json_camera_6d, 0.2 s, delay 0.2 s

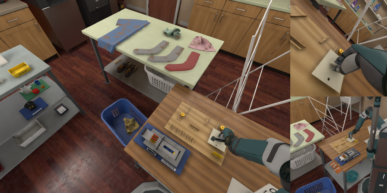R 454 255 779, 0 58 82, 58 -66 47, 6, tips 15 36 125, 20 57 126, 4 58 125. Base. Head 85 55. Camera 825, 0 -57 -82
{"arm": {"position": [0.454, 0.255, 0.779], "rotation": [-0.812, -0.479, 0.334, 0.584, -0.663, 0.469], "gripper": 0.006, "thumb": [0.015, 0.036, 0.125], "index": [0.020, 0.057, 0.126], "middle": [0.004, 0.058, 0.125]}, "base": [0.000, 0.000, 0.000], "head": [1.482, 0.958]}

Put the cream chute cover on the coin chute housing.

{"arm": {"position": [0.439, 0.224, 0.731], "rotation": [-0.822, -0.467, 0.326, 0.569, -0.672, 0.474], "gripper": 0.000, "thumb": [0.018, 0.062, 0.114], "index": [0.019, 0.039, 0.118], "middle": [0.005, 0.050, 0.122]}, "base": [0.000, 0.000, 0.000], "head": [1.481, 0.959]}
